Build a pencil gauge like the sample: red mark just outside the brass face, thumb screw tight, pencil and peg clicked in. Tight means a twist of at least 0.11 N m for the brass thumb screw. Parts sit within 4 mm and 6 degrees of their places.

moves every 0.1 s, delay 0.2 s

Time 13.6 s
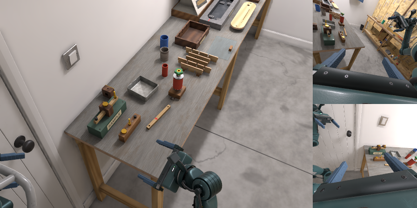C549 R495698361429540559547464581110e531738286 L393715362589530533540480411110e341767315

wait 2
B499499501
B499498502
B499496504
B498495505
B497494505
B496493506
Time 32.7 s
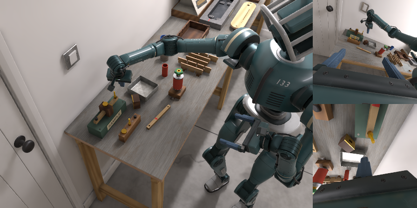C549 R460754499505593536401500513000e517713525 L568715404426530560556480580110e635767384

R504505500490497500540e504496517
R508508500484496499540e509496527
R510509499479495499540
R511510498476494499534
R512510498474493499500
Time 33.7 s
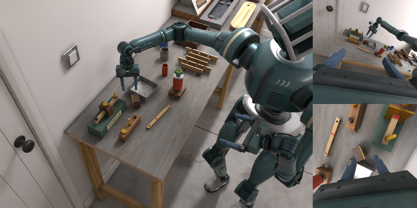C549 R469762498506595471400504493052e530711550 L568715404426530560556480580110e635767384

R511505500478494499500
R508504500483496499500
R505502500488498500500
hold
R501500500499499500500
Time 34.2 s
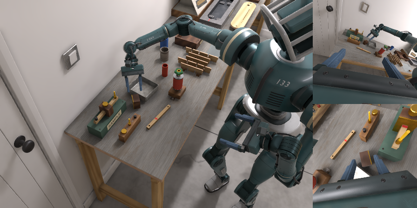C549 R475765498512576436402500482052e537707558 L568715404426530560556480580110e635767384

hold
hold
R501509496500499499500
R501518491500497499500
R501522490
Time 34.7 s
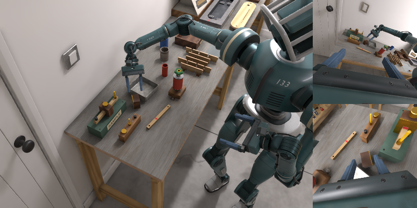C549 R475765498512575434402500481052e538707559 L568715404426530560556480580110e635767384

R501521491500498500500
R501518494
R501515496
R501509498
hold
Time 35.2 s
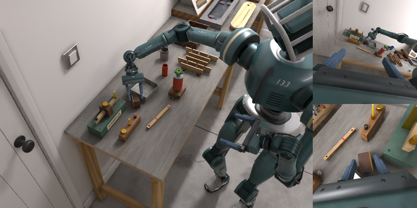C549 R476776493516574435403501477052e535715555 L568715404426530560556480580110e635767384

hold
R500500500500500500460
R500500500500500500460
R500500500500500500460
R500500500500500500461
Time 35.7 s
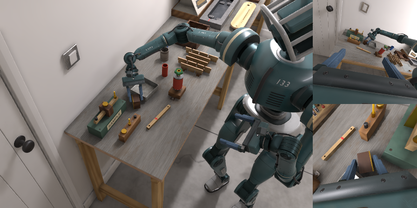C549 R476778493515574435403500477043e535716554 L568715404426530560556480580110e635767384

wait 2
R500498500
R500491500501500500500
R501481500502499501500
R505471497507495503500
R510466491514491505500
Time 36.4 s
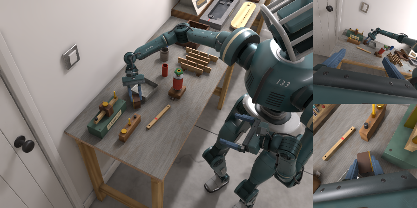C549 R476776493516575435403501477036e535715554 L568715404426530560556480580110e635767384

R519477480519489507500
R528493470521487510500
R531503464522486512500
R529505462521487512500
R524506460521487513500
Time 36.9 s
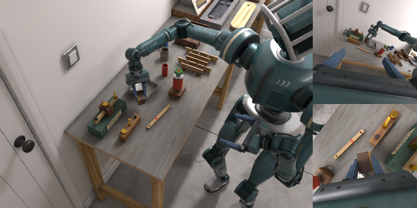C549 R484765485515591461408498461036e534710555 L568715404426530560556480580110e635767384

R519506458521486514500
R514505455520487516500
R510504454519487517500
R506503453518487517500
R502503451518487518500e484495432
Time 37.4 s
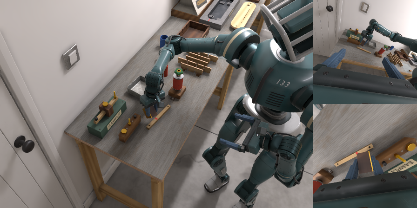C549 R496768463493600503422496438036e523722533 L568715404426530560556480580110e635767384

R499503449518486519500e486481430
R496503449517486519500e493477429
R496512455515487519500e501479434
R495522463513487518500e508485440
R496528477510490514500e510491457
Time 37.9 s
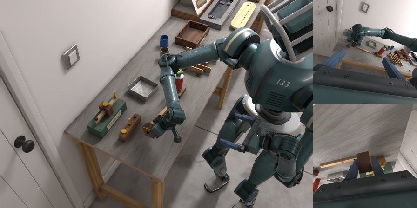C549 R497770435456585529442498419036e515718494 L568715404426530560556480580110e635767384

R498527491505494509500e508496474
R499521499502497503500e505502487
R500513501501499500500e502503497
R501507500
hold
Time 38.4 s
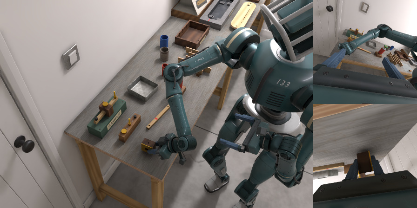C549 R495781424433566533455500411036e519714474 L568715404426530560556480580110e635767384

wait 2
R500500500
hold
R500500500500500500500
hold
R500500500500500500518 L500500500500500500460
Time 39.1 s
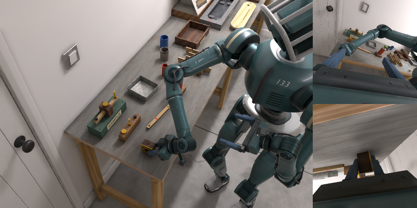C549 R495783424433566533456500410036e520714473 L568715404426530560556480580110e635767384

L500500500500500500460
L500500500500500500461
hold
hold
hold
hold
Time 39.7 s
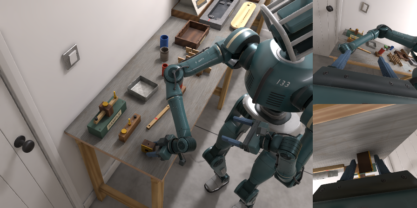C549 R495783424433566533456500410054e520714473 L568715404426530560556480580078e635767384

hold
R500497500
R500490501
R501481501 L498500500
R501472500 L492500500501500501500
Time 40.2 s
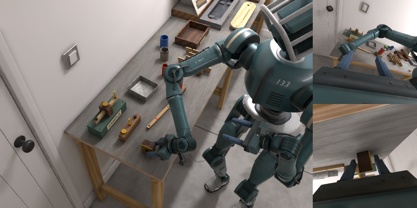C549 R495782424433566533456500410054e520714473 L568715404426530560556480580066e635767384

R501471504498504498500e494477505 L484501499503499501500
R504478514495513495500e493478511 L474503499504499501500
R508486524491520492500e492482517 L466505499504499502500
R511494531489523490500e490487530 L461508500504498502500
R513498534487524490500 L459511501504497502500
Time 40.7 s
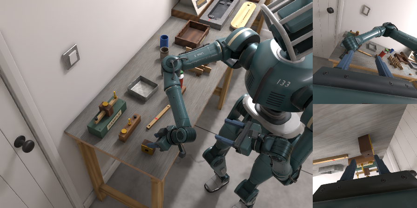C549 R497769428441572537445498417054e517705477 L559716404425526560556477580066e633767386

R513500535487525491500 L459515502503497502500
R513500535487525492500 L460519503501497501500
R513500534486525493500 L461522505499497500500e491499515
R513499534486525494500 L463524507498496501500e492500516
R512499533485525495500 L466528509497496501500e495501514
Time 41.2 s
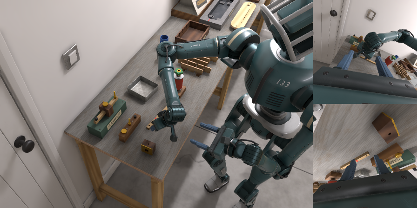C549 R504767447472589537413493451054e512702497 L537725404421522558553475581066e627767393

R511499532485524495500 L468531509496496500500e496501512
R511498532485524496500 L470532510495497500500e498500506
R511498532485524497500 L473534512494497500500e501500497
R510498531485524499500 L475535513493497500500e501500499
R509498531485524500500 L478536513492498500500e499500506
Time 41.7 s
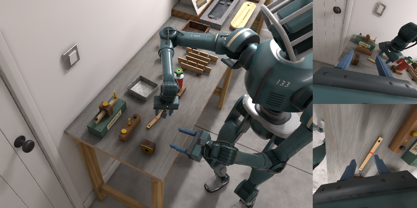C549 R510767465493598517400493499054e516703527 L519741410418525551548481586066e624767399

R508497531484524500500 L480538514491498501500e499500504
R508499529485524501500 L482538514491498501500e500499496
R506505525486522502500 L486534511492499500500
R504512518488519503500 L490527508494500500500
R502516509492514502500 L493519507496500501500
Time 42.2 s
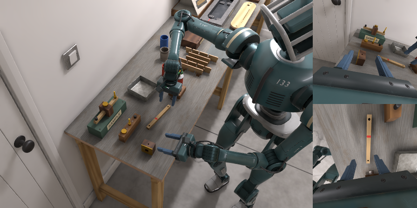C549 R515766482493599491411498545054e534699557 L507762417416532544545495589066e624766399

R500514503496508502500 L496512504
R499508501 L498506501499500500500
R500502500
R500500500500500500500
hold
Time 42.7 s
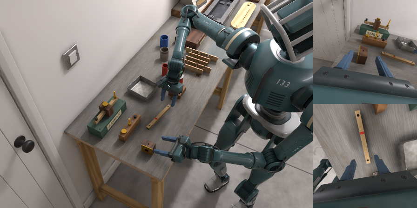C549 R515772485487598482420500560054e543697564 L505769419416534542545500590066e623766399

R499504500 L498503500
R497513499 L494510501500499499500
R495520499 L489516504
R495523499500501500500 L485519506501499500500e490495497
R496522499 L485518506e489494493
R498519499 L487515505e489494497
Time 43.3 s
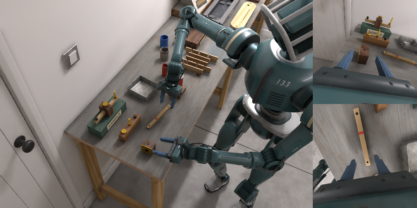C549 R514777485487598482420500560054e541698563 L502773420416535541544500590066e621765400

R500515499 L490510505
L495504503
R500502500
hold
L500500500
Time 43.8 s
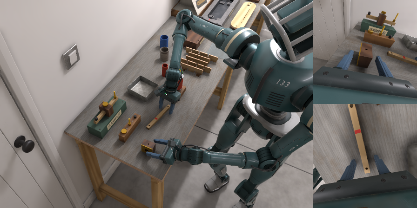C549 R513786485487598483421500561054e538700560 L496780423415534541543499590066e616763399

R500500500500500500460 L500500500500500500460
R500499500500500500460 L500500500500500500460
R500499500500500500460 L500500500500500500460
R500500500500500500460 L500500500500500500460
L500500500500500500460
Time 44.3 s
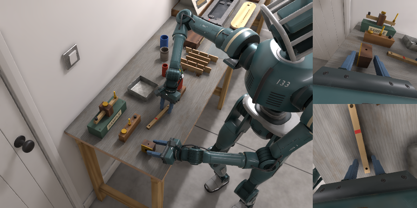C549 R513786485486598482421500561035e538700560 L496780423415534541543499590049e616763399

L500500500500500500464
hold
hold
R500497500
R500490500500499500500
R500484494500497500500
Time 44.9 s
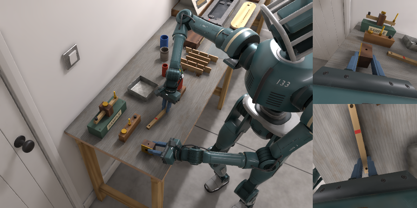C549 R513786485486598482421500561015e538700560 L496780423415534541543499590036e616763399

R501482482500493500500
R501485470500490500500
R502494463500488500500
R502502466500490500500
R501508478500493500500
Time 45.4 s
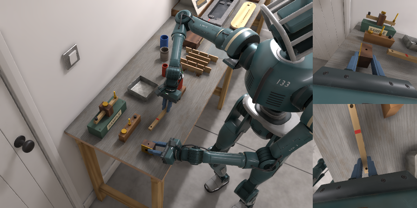C549 R513779477488598481415500553015e535701557 L496780423415534541543499590036e616763399

R500509490499496500500 L500501500
hold
R501502500
hold
R500500500
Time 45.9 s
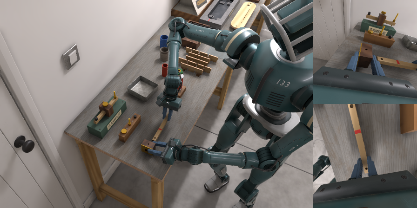C549 R514782467491597480410501543015e528705549 L496780423415534541543499590036e616763399

R499499498501501500500
R499497495503503499500
R498495492505505497500
R498494491505506497500
R498495491504505498500
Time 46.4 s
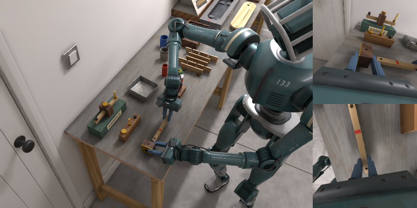C549 R514781466491598482411500545015e527706548 L496780423415534541543499590036e616763399

R498498493
R498499494
R498500496
R499499497
R501497497
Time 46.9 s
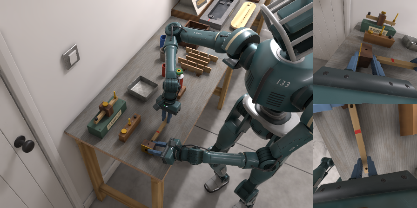C549 R513779462493599488414500551015e523707541 L496780423415534541543499590036e616763399

R501497498499500500500
R498501499497497501500
R494506500496495502500
R491509499494493503500
R491509499495494503500
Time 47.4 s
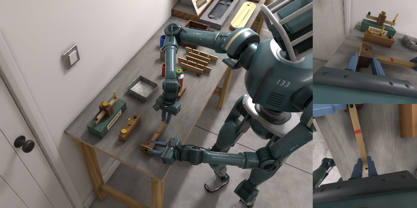C549 R512779461493599487413501550015e523707541 L496780423415534541543499590036e616763399

R495505500
R499501501500499500500
hold
hold
R496500492
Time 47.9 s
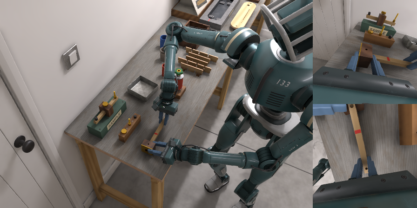C549 R509782461491597479410501543015e525707544 L496780423415534541543499590036e616763399

R492500484
R489500478
R488500475e488503476
R487500473e488502474
R487500473
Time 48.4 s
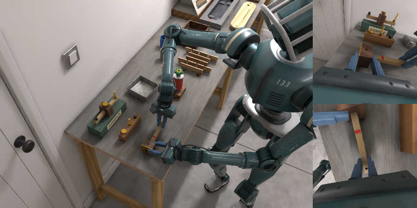C549 R506782455491597479410501543015e522709538 L496780423415534541543499590036e616763399

R488500475
R489500478
R492500484
R495500490
R497500495
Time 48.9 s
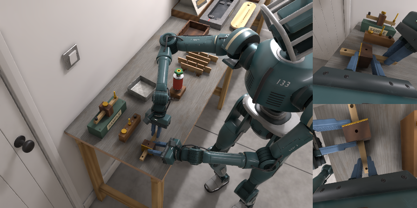C549 R500782441491598480410501543015e516711524 L496780423415534541543499590036e616763399

hold
hold
hold
R500500500500500500529
hold
hold
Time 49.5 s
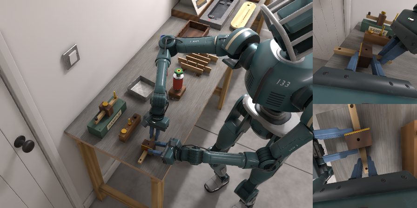C549 R499782438491598480410501543015e516711521 L496780423415534541543499590036e616763399

hold
hold
hold
R500496500
R500488500500499500500
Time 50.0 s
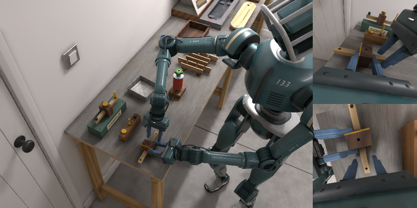C549 R499782438491598480410501543044e516711521 L496780423415534541543499590036e616763399

R498481500501494500500
R494478501503486500500
R487480502503480500500
R481485502504475500500
R477489503505473500500
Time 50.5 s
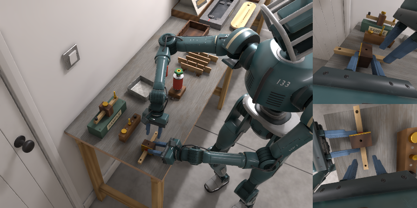C549 R497774438493598481406500533044e515708522 L496780423415534541543499590036e616763399

R475491503505472501500
R474490504504472501500
R474490504504472502500
R474490504504472502500
R474490504505472502500
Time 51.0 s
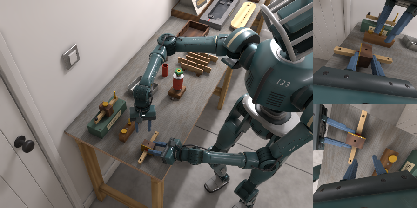C549 R485767440502599487401500483044e514705516 L496780423415534541543499590036e616763399

R474490503504472503500
R474490503504472503500
R475491504504473503500
R477493503504474503500
R482499503503478503500
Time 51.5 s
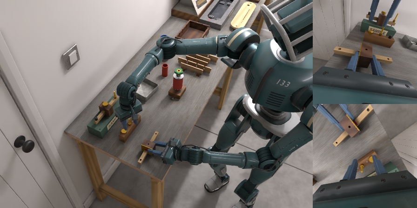C549 R471762442503600495424500435044e512702506 L496780423415534541543499590036e616763399

R491507501502485502500
R496509500501492501500
R499505500500497501500
hold
hold
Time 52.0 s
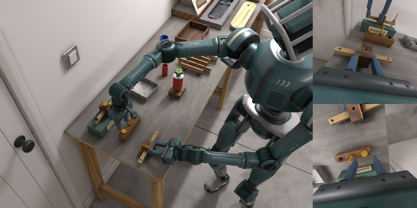C549 R464762442501600500450501413044e512702499 L496780423415534541543499590036e616763399

R500501500500500500500
R500506500
R501514501500500499500
R502521500
R502523500
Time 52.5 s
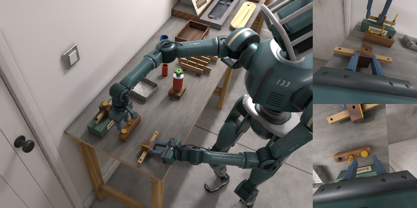C549 R464763443500600500451500413044e512702500 L496780423415534541543499590036e616763399

R501521500
R500517500
R500512500
hold
hold
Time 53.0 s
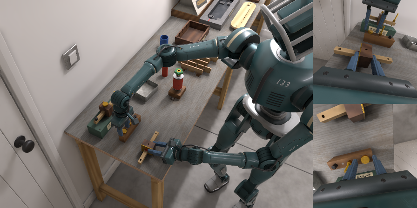C549 R464774443501600500451501413044e513707499 L496780423415534541543499590036e616763399

hold
R500500500500500500460
R500500500500500500460
R500500500500500500460
R500500500500500500467
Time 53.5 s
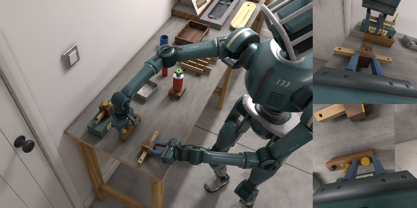C549 R465776443501600500451500413037e513708499 L496780423415534541543499590036e616763399

hold
hold
R500496500
R499488500
R500480500500498500500
R501475499500493500500
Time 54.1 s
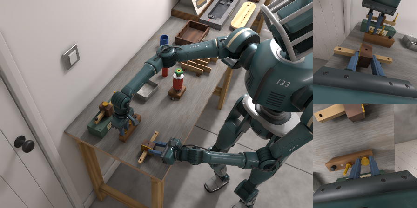C549 R465775443501600500451500413024e513708499 L496780423415534541543499590036e616763399

R507478496501487499500
R515485490501479499500
R522492486500474500500
R524496484500472500500e500494502
R525497483500472500500
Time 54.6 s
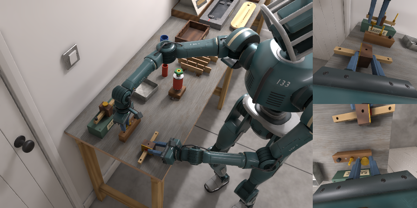C549 R468764441501600501469501405024e512703500 L496780423415534541543499590036e616763399

R526497482500472500500
R526497483500472500500
R526497483500472500500
R525498484500473500500
R523499485500475499500
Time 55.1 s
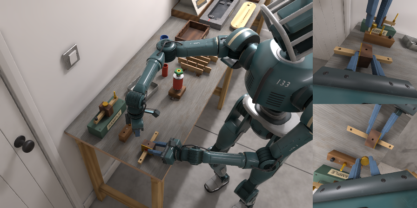C549 R482762432500600501523501403024e512701500 L496780423415534541543499590036e616763399

R517503489501479499500
R509509494500485500500
R503511498500492500500
R500506500500497500500
hold
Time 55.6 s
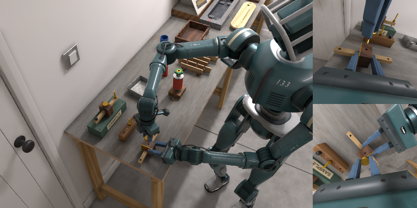C549 R492763425500600501561501421024e512702497 L496780423415534541543499590036e616763399

hold
hold
R500501500
R501503501500500499500
R502504501
R501505501500500499500
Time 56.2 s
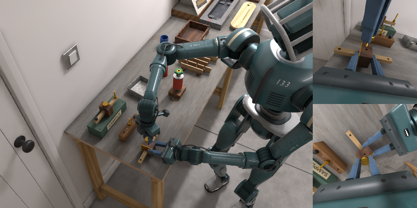C549 R492765425500600501563500423024e512702497 L496780423415534541543499590036e616763399

R501505501
R501504501500500499500
R500504500
R499504500
R500505500
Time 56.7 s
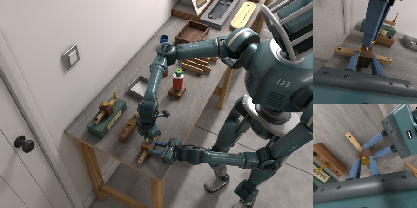C549 R493768425502600501563499423024e512704497 L496780423415534541543499590036e616763399

R500505500
R500505500
R500505500
R500505500
R500505500
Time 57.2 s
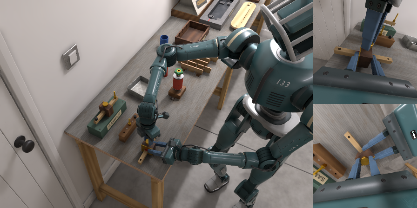C549 R493770425502600501563499423024e512705497 L496780423415534541543499590036e616763399

hold
R500502500
hold
hold
R500500500
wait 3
R500501500500507500504
R500502500501516500500
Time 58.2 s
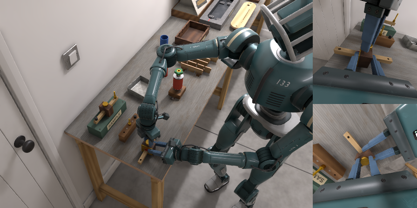C549 R493771425502600501563499423024e513706497 L496780423415534541543499590036e616763399

R500502500501533500500
R500502500501549500500
R500502500501557500500
R500502500501558500500
R500502501501558500500
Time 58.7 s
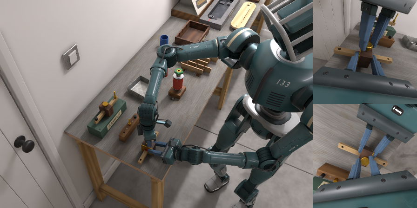C549 R493772425502600501510501401025e513706496 L496780423415534541543499590036e616763399

R500502501502558500500
R500502501502558499500
R500502501502559499500
R500502501502559499500
R500502501502558500500e500499498
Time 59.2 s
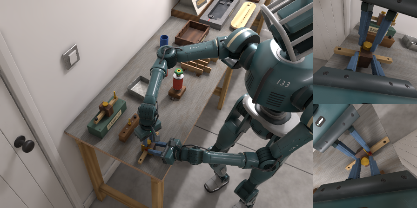C549 R493772425502600500416502446025e513707497 L496780423415534541543499590036e616763399

R500502501501558500500
R501502501501558499500
R501502501501558499500
R501502501501558500500
R501502501501558499500
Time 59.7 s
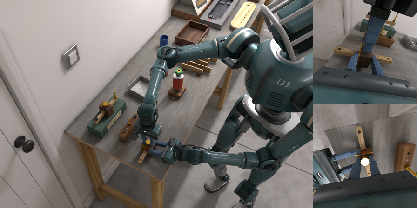C549 R493772425502600501414501551025e513708497 L496780423415534541543499590036e616763399

R501502501502558499500
R501502501502558499500
R502502501501558500500
R501502500501558500500
R501502500502558499500
